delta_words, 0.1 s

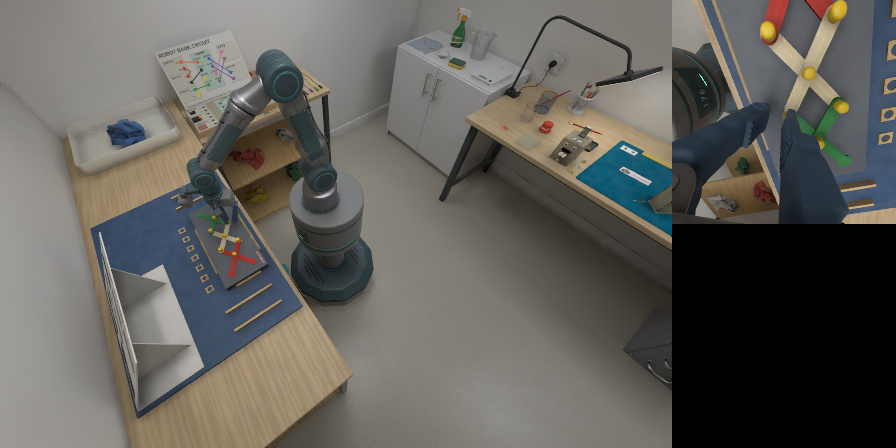R -439 872 618, -1 100 0, -100 -1 -9, 19. Base. Camera 1778, -2 83 56, 100 2 0

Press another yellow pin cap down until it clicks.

R down 6 tipaway 0 B500500500
